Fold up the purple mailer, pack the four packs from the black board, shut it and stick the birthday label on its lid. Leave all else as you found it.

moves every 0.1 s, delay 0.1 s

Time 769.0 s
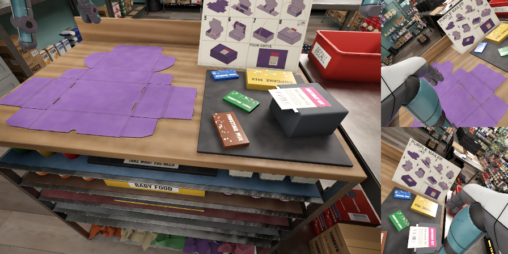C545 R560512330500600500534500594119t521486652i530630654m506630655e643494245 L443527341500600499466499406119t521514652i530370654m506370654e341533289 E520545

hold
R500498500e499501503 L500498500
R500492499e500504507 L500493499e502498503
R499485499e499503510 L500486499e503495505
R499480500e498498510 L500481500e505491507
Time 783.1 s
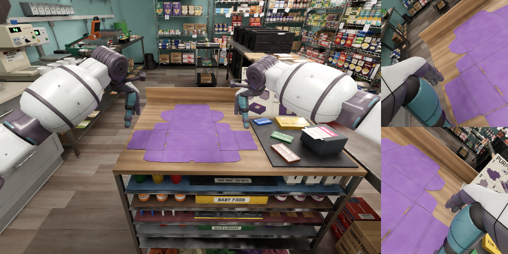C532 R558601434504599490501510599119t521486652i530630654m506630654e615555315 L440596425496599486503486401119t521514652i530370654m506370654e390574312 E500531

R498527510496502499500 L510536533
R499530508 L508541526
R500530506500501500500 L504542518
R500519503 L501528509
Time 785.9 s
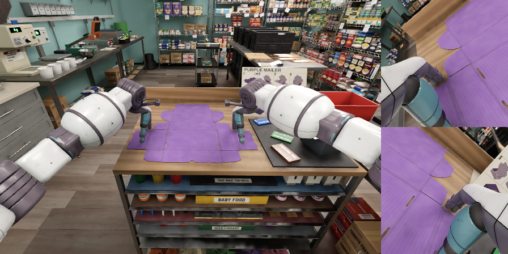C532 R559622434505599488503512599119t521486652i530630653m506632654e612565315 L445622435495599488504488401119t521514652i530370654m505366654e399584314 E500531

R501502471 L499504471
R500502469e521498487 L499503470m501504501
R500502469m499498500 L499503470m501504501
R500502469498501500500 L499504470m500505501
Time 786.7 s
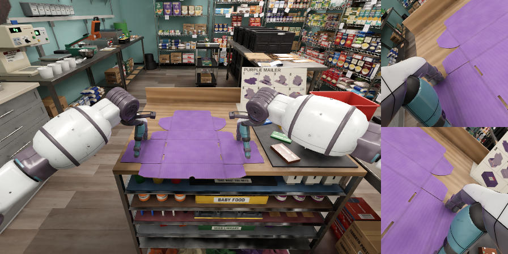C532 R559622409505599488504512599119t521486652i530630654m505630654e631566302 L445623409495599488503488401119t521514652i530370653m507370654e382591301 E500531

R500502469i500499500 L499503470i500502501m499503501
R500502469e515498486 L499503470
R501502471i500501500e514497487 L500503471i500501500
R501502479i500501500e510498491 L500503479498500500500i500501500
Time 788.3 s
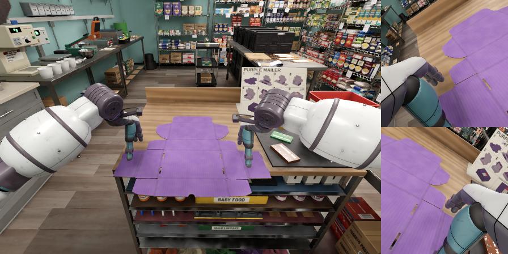C532 R550613391492600496511505599119t521486652i530630653m506630655e640566292 L442614402511599489501489401119t521514652i530371654m505370655e373591293 E500531

R472496490510508512500e504511493 L488495526503499482500i500499500
R473496490510508512500e504511493 L488495526504499482500
R474497489510507513500e501514494 L488495526504499482500
R473497489510507513500e500517494 L489495527504499482500
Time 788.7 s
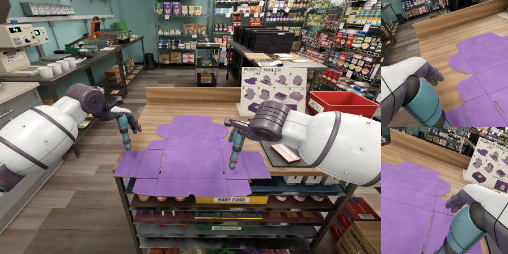C532 R538610387475596513523493597119t521486652i530630653m506630655e642571290 L438610414537593494500493400119t521514652i530370654m505370655e374594292 E500531

R472498489510507512500e497520496 L490497526503499483500
R471499489511507512500e494522498 L490498526503499483500
R468501489511506512500e490526500 L492500526503499483500
R464503489512505512500e486530501 L494503525503499482500
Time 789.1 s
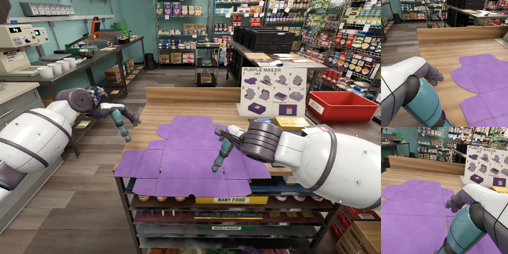C532 R525609383461587531535483592119t521486652i530630653m506630655e639580289 L435608425559580497499497400119t521514652i530370654m505370655e378597294 E500531

R460504490513504512500e481533503 L499506525502499482500
R458507490513503512500e477537503 L503511524501499483500
R456508490513502511500e473541503 L507514524501500483500
R455509490514502511500e469543502 L508515524501500483500
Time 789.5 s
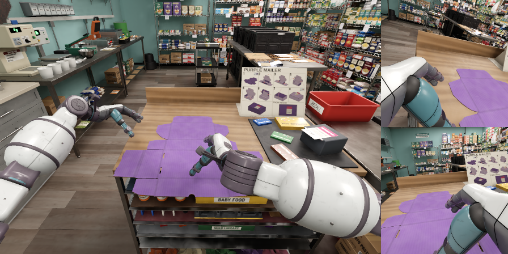C532 R506610380449571548543472586119t521486652i530630653m506630655e629595290 L436611436578562499499500400119t521514652i530370654m505370655e389601299 E500531

R454510490515502511500e465544500 L509515524500499482500
R458510491514502511500e465541498 L509515523500499483500
R473511494510502506500 L509516523500499484500
R490513497506501501500 L509515521499500484500
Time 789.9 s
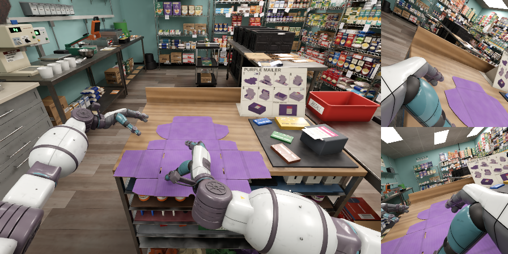C532 R490613377442554561549463579119t521486652i530630653m506630655e617611290 L440617446592539499499500400119t521514652i530370654m505370655e404600309 E500531

R498514499504500499500 L508508513500500490500
R500514499503500498500 L505503504500499497500
R499514497503500498500
R498513497504499498500e500504495
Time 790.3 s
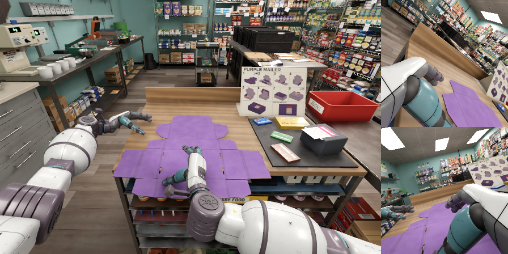C532 R489619376444552564549458577119t523487652i530630653m506630655e615615287 L442618450595531500500500400119t521514652i530370654m505370655e410596313 E500531

R499510499
hold
Rt498499499
hold
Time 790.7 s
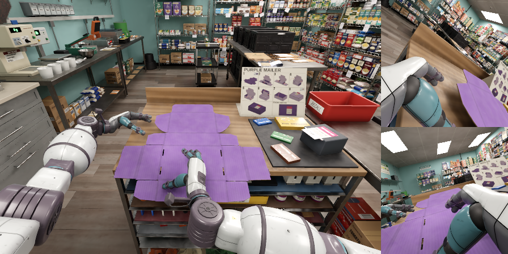C532 R489622376444551565547456576119t523486652i530630653m506630655e616615286 L442619450595531500500500400119t521514652i530370654m505370655e410596313 E500531

hold
Rt497500500
L500500501
Rt497500500
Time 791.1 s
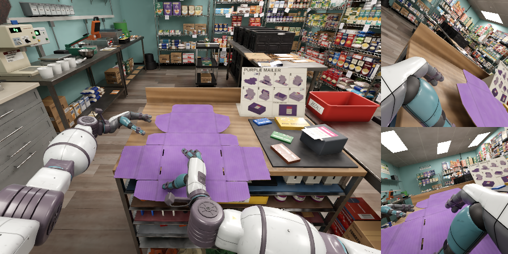C532 R489622376444551565548456576119t522486652i530630653m506630655e616615287 L442619450595531500500500400119t521514652i530370654m505370655e410596313 E500531

L501500501
hold
hold
Rt497500499
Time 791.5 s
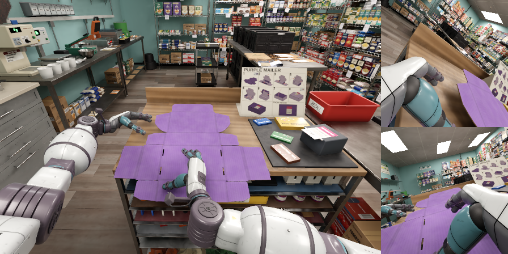C532 R489622376444551565548456576119t522486652i530630653m506630655e616616287 L442619450595531500500500400119t521514652i530370654m505370655e410595314 E500531

L507501499
L522502498
Rt498502500 L536504497
L540503497
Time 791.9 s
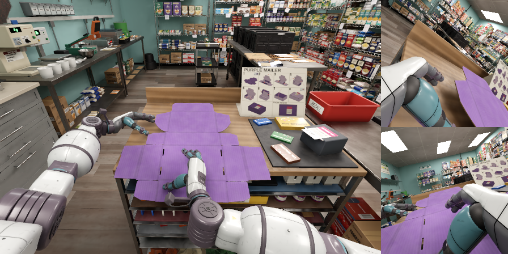C532 R489622376444551565547456576119t521486651i530630653m506630655e616615287 L451619449595531500500500400119t521514652i530370654m505370655e412601311 E500531

Rt499503501 L540502496
Rt499504501 L539501495
R500502502499500501500t499505501 L539501494e508515493
R501504503495500505500t500503501 L539500494e507513494
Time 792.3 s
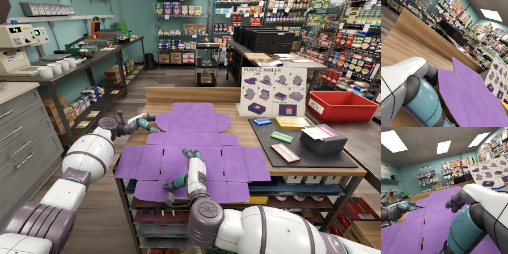C532 R489622376443551564548457577119t521490652i530630653m506630655e616615286 L468620447595531500500500400119t521514652i530370654m505370655e416608308 E500531

R502506504492499509500t500501500 L532499495
R503507504491499510500t501499499 L517500498
R503505503490499510500t501501500
R502502503489499510500t501500501e506495500 L499500500
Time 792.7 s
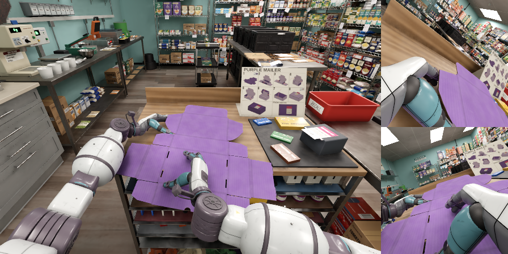C532 R490624377435551557552475582119t522490652i530630653m507631655e617616285 L476620446595531500500500400119t520513652i530370654m505370655e418611307 E500531

R502501503488499510500t500498501
R502502503487500511500t500497500
R501504503486500512500t500497499m496499500 Lt503502500
R500505503486499512500m496498500e505495500 Lt505503500
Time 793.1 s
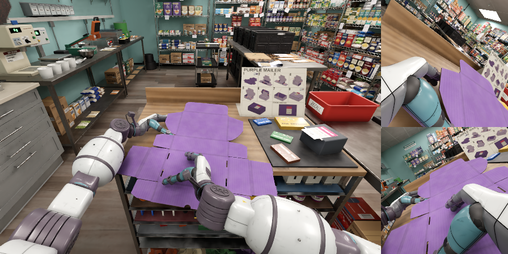C532 R491623378427548549554496584119t522488652i530630653m511632654e619614285 L476620446595531500500501400119t517512652i530370654m505370655e418611307 E500531

R500507502487499509500
R499508501491499505500m494496502 Lt508503500
Rm492495502 Lt508504500
R498508500496499502500m491494502 Lt509503500
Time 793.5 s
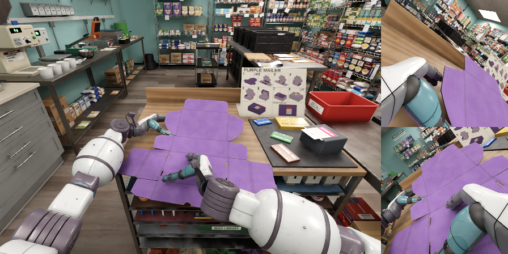C532 R491622379424546545554506584119t522487652i530630653m513633653e620613285 L476620446595531500500501400119t518514652i530370654m505370655e419611308 E500531

Rm490494502
Rm489493502 Lt509502500
R497509501m489493502
Rm488492502 Lt509502500
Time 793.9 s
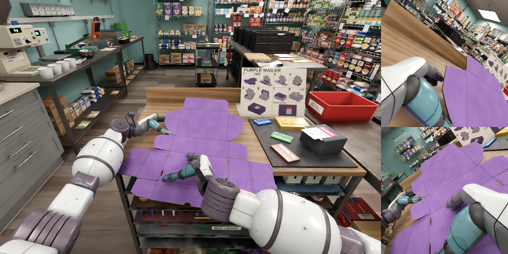C532 R491622379424546545554506584119t522487652i530630653m511633654e620613285 L476620446595531500499501400119t520514651i530370654m505370655e419611308 E500531

Rm488492502
Rm488491502 L500498499498500501500t510501500
Rm488491502 L501492490498500504500
Rm487491501 L502484481499499507500t509501500
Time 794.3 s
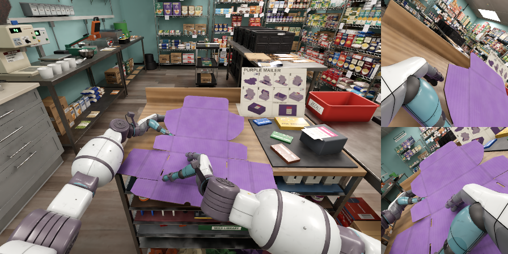C532 R491622379424546546554505584119t522487652i530630653m509631654e620613285 L476619444594533500499501400119t522513652i530370654m505370655e416612306 E500531

Rm487491501 L502481475499499509500
Rm487491501 L501482474499499509500
L501486473499500507500
Rm488492501 L500493472499500505500t504505498
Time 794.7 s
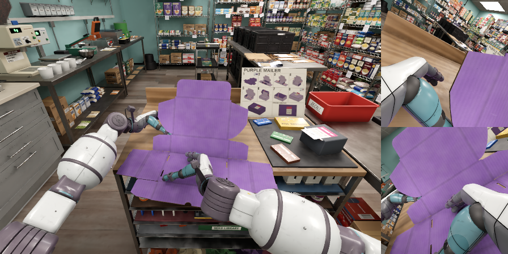C532 R491621379424546546554505584119t522486652i530630653m506630654e620613285 L477612433589545501500501400119t526511653i530370654m505370655e404615299 E500531

R498512499 L499499471t502506498
Rm488493501 L499505472t500507498e479509480
L499511473499501500500t499507498e482510479
L499512477t498506498
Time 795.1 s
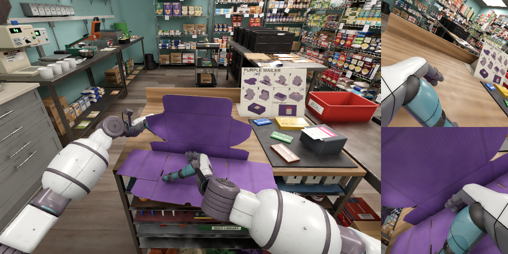C532 R491621379424545546553504585119t522486652i530630653m506630654e621613285 L477613421588547501500501400119t528513652i530370654m505370655e395619290 E500531

L500509487t496506497
L501502502t495506497
L502494521t496508497
Ri502502499 L501490536t496507497
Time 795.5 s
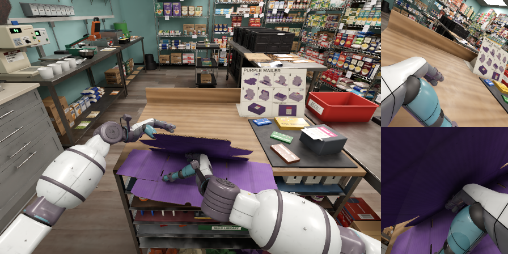C532 R491621379424545546553504585119t522486652i529629654m506631654e621613285 L477614421588547500500500400119t525517651i530370654m505370655e395619290 E500531

Ri501501500 L500495543
L497503544t498501499
L489507543t499499500
L484507536t498497502
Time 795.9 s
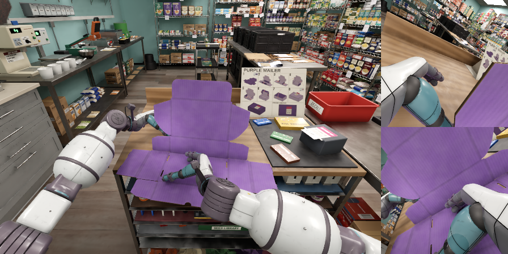C532 R491621379424545546553504585119t522486652i530631653m506630654e620613285 L475613438589547499499500400119t523519649i530370654m505370655e406611303 E500531

L489505520t498496502
L496503507t499497502
L499502502t500498501
hold
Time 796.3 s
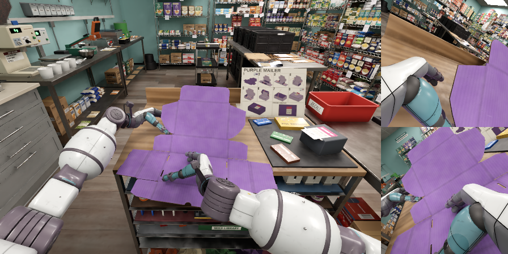C532 R491621379424545546553504585119t522486652i530630653m506630654e621613285 L472614443588547500500500400119t521514652i530370654m505370655e408608306 E500531

hold
hold
L500503503
L499504504
hold
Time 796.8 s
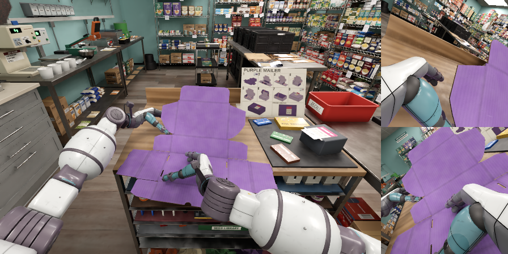C532 R491621379424545546553504585119t522486652i530630653m506630654e621613285 L472614443588547500500500400119t521514652i530370654m505370655e409608306 E500531

hold
hold
Rm489493501
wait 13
Rm489494502
hold
hold
hold
L500502502
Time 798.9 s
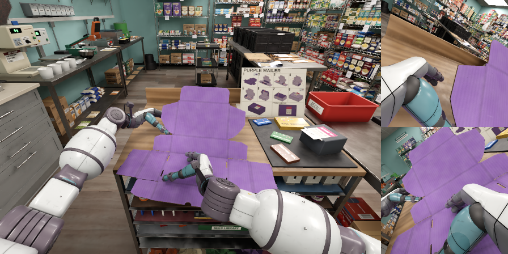C532 R491621379424545546553504584119t522486652i530630653m506630655e621613285 L472614444588547500500500400119t521514652i530370654m505370655e409608306 E500531

Rm489494500
hold
hold
hold
hold
hold
hold
hold
hold
Rm489494500
hold
hold
hold
hold
hold
hold
Rm489493501
hold
hold
hold
Rm489493502
hold
hold
hold
hold
Rm489494501
hold
hold
hold
hold
Rm489494500
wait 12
Rm489494501
hold
hold
hold
hold
hold
hold
hold
hold
hold
Rm489493501
Rm489493502
hold
hold
hold
hold
hold
Rm490494500
hold
hold
hold
hold
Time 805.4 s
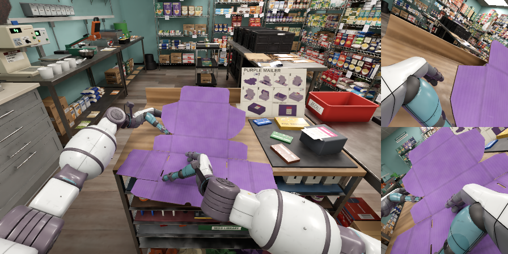C532 R491621379424545546553505585119t522486652i530630653m506630654e620613285 L472614444588547500500500400119t521514652i530370654m505370655e409608307 E500531

hold
Le491493501
Le483487502
Le481484502
L500501501e482484503
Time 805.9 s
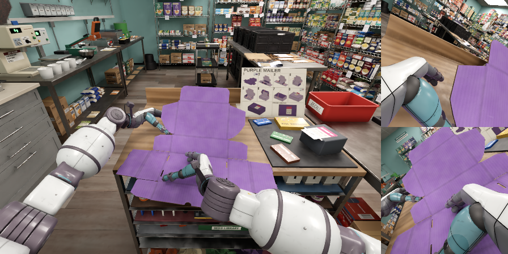C532 R491621379423545546553505585119t522486652i530630653m506630654e621613285 L472614444588547500500500400119t521514652i530370654m505370655e403603307 E500531

Rm489494501 Le483482503
Le484482503
Le486482503
L500502501500501500500e488482503
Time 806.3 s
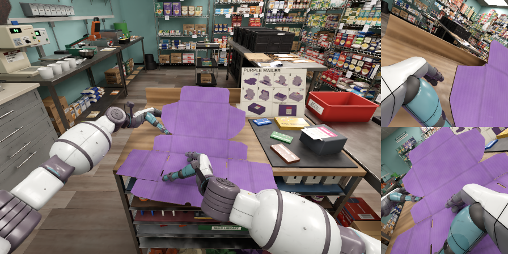C532 R491621379423545546553505585119t522486652i530630653m506631654e621613285 L472614444588547500500500400119t521514652i530370654m505370655e397596308 E500531

Le489481504
Le491485503
hold
hold
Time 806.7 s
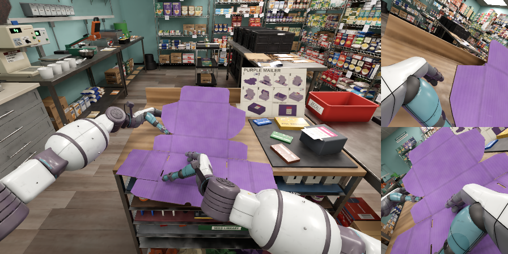C532 R491621379423545546553504585119t522486652i530630653m506631654e621613285 L472614444588547500499500400119t521514652i530370654m505370655e393590309 E500531

hold
L500502502
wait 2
R498499500 L503505505499503498500
R498488499e500490509 L506508507499506496500
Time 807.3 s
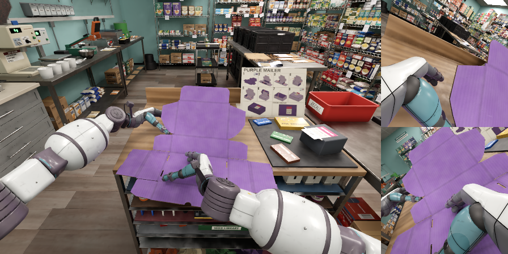C532 R491620379423546545553505585119t522486652i530630653m503630655e621613286 L472614444589546498498500400119t521514652i530370654m505370655e395590310 E500531

R500489494494504502500e497495506 L508510508499508495500
R503495488496509502500m496496500e493506501 L508508507499508495500
R502499484498511501500m505503499e489512498 L510506503499507495500
R502501485499510500500m508505499 L513507499500505495500
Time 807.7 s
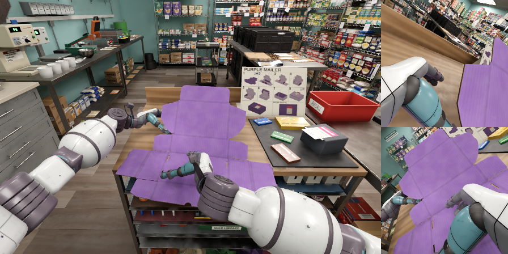C532 R491617374427547551561510578119t522486652i530630653m496625655e618614286 L476618446591539487486499401119t521514652i530370654m505370655e409591315 E500531

R501506491500506500500m508505499 L518505496500503495500
R500514497m506503500 L522508492499501496500
R499516500 L524506491499500496500
R500515500e500504497 L523504490
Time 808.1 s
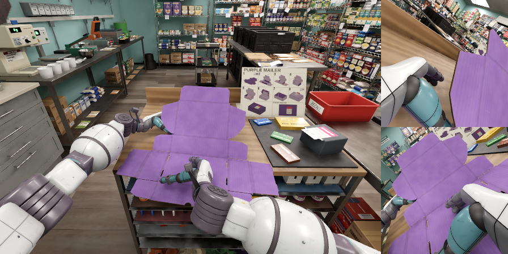C532 R492621372430546555565510575119t522486652i530630653m508629654e616618284 L485619443593533485484500401119t521514652i530370654m505370655e413595315 E500531

R499513501 L514498484500500501500
R499510502m497501500 L502490479501499505500e461501484
Rm493503500 L495484477502499508500
Rm492503501 L494483476501500508500
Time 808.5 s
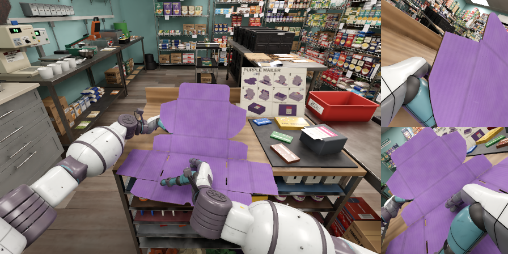C532 R492622372431546556566508575119t522486652i530630653m512629654e616618284 L488616435591539486485501401119t521513652i530370654m505370655e400596309 E500531

Rm491503501 L495487474501501507500
Rm490502501 L495492473501501506500
L495498472t501503499
Rm492503500 L494503472499500501500e472498483
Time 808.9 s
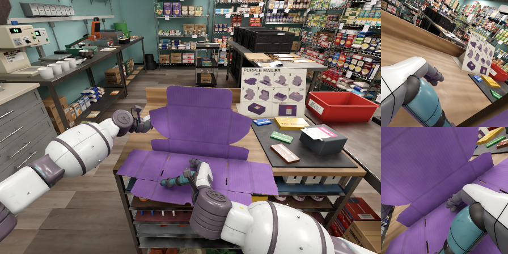C532 R492622372431546556566507575119t522486652i530630653m510629654e616618284 L486612423587547487484501401119t521510653i530370654m505370655e385593303 E500531

Rm491503500 L495510473e476501483
L496513476t501507498e482504484
Rm490503500 L498510486t500507498
Rm489503500 L499504498t499509497
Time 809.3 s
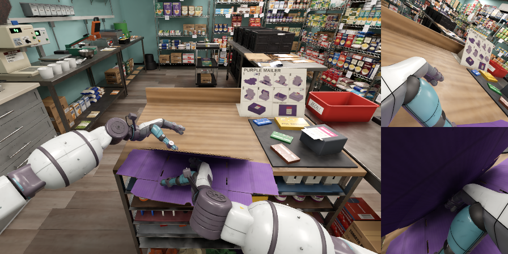C532 R492622372431546556566507575119t522486652i530630653m510630654e616618284 L484615413587547487485500401117t525507654i530370654m505370655e377593296 E500531

Rm489503500 L504498516t496512496
Rm488503500 L507492532t495513495
Rm487503500 L507494542t495508497
Rm487503500 L505501544t496503498e537495527
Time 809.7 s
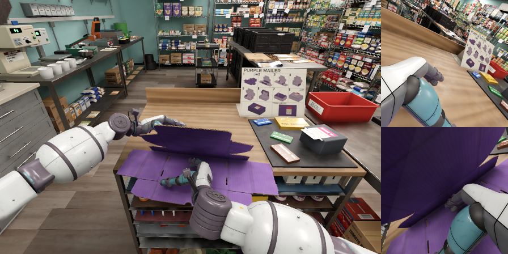C532 R492621372431546556566506575119t522486652i530630653m508630654e616618284 L486612424587547486484500401119t522519650i530370654m505370655e387592304 E500531

Rm487503500 L498507543t497500500
Rm487503500 L491507540t499498501
L492506525t501495502
Rm487504500 L497503510t502495502
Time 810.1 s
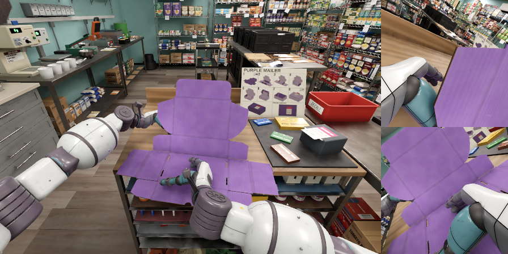C532 R492621372431545557566506575119t522486652i530630653m507629655e616618284 L484614438587546485484500401119t520517651i530370654m505370655e401591312 E500531

hold
Rm487504499
Rm487504499 L500502503500500500500
L500502503
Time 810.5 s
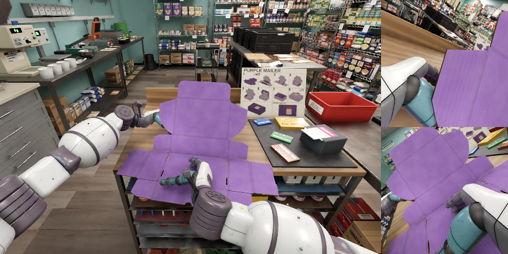C532 R492621372431545557565505575119t522486652i530630653m506630655e616618284 L484614439587547486484500401119t521514652i530370654m505370655e401591313 E500531

Rm487503499
hold
hold
Rm487504499
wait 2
Lt501500500
Rm486504499
Lt501501500
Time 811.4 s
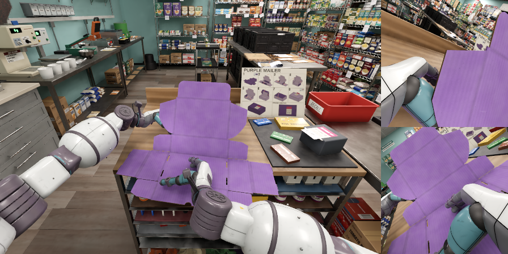C532 R492621372431545556565505576119t522486652i530630653m506630655e616618284 L484614439587547486484500401119t521513652i530370654m505370655e401591313 E500531

hold
Rm487504499
hold
Lt499499500
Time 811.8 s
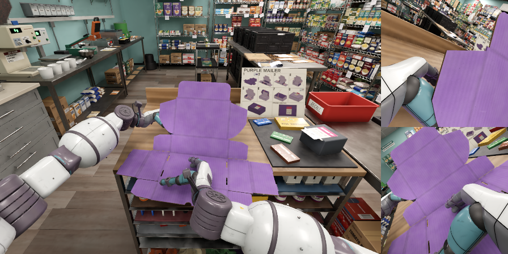C532 R492621372431545556565505576119t522486652i530630653m506630655e616618284 L484614439587547486484500401119t522514652i530370654m505370655e401591313 E500531

hold
hold
hold
hold
hold
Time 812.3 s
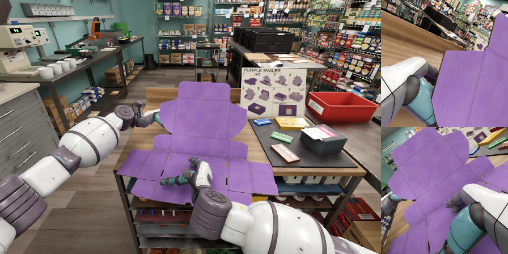C532 R492621372431545556565505576119t522486652i530630653m506630654e616618284 L484614439587547486484500401119t521514652i530370654m505370655e401591313 E500531

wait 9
Rm488504498
hold
Rm488504499
hold
hold
hold
Rm488504500
hold
hold
hold
hold
hold
hold
hold
hold
R500497497 L478500504500502502500
R498484491494502502500e496496507 L457497505500505503500
R491484481496507502500e482505509 L448494504501506504500
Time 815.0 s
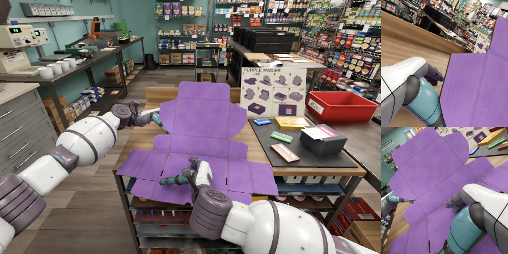C532 R491618370431546556566508575119t522486652i530630653m496634654e615617285 L474613439586549483481500402119t521513652i530370654m505370655e399588312 E500531

R483492472498512501500m501499500e466518508 L451493500501507504500
R479499466499514500500m507497500e455526507 L455495495501508505500
R479499467500515499500m508496500e447534499 L460496490502510506500
R480500468500515499500m508497500e439543487 L465499485502512507500
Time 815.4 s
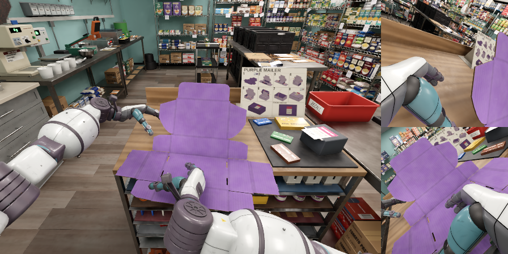C532 R485616357443547567579508561119t522486652i530630653m501631654e599627287 L455611437580555475469501405119t521513652i530370654m505370655e398582314 E500531

R480501468501514499500e435546477 L470500480503514507500
R480502468501514499500e436544470 L475501475503515508500
R481503469501514499500e437539465 L479501471503516509500
R482504469501513499500e441533461 L483500469505516509500
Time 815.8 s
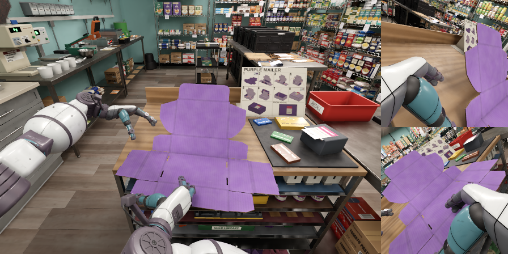C532 R477616344458547577589507545119t522486652i530630653m506630654e572645274 L443612426566565462450501413119t521513652i530370654m505370655e394577313 E500531

R483507470501511499500e447529458 L485501467505516508500
R485511473501510500500e456524458 L489501465505516508500
R488516478501509500500e466520458 L492501465506516508500
R492522485500506499500e477518454 L496501466507516507500
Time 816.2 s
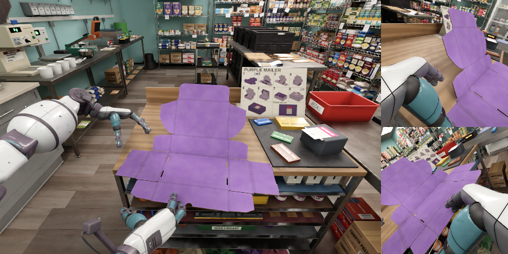C532 R471621333469547583595506532119t522486652i530630653m506630654e553656257 L438612411548576456431501427119t521513652i530370654m505370655e383577307 E500531

R497527492500503499500e485517450 L502502468507516506500
R502529501e495513457 L510503472507515506500
R506528509 L517503476507515506500
R511523518 L523502480508516506500
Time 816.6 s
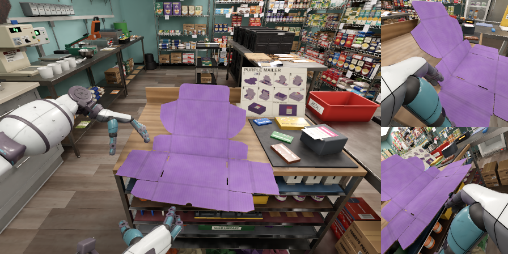C532 R472632333472547584596505529119t522486652i530630653m506630654e551661240 L440613399530585457417501445119t521513652i530370654m505370655e377578303 E500531

R514517522 L528504483508516505500e502498502
R510509515 L531504485509515504500
L533503486509514504500
L537503488508514503500
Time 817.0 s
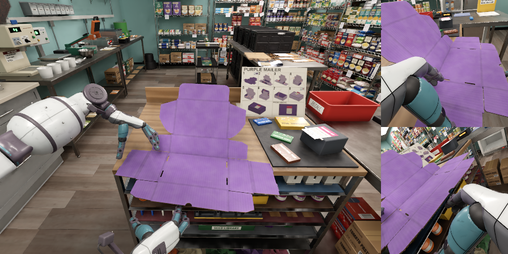C532 R475637339472547584595505529119t522486652i530630653m506630654e555661240 L452615392514592464406501465119t521513652i530370654m505370655e378578303 E500531

L542504491508514502500
L547505493508514501500e520502513
L549506495508513501500e522501514
L550504495508513501500e526502515
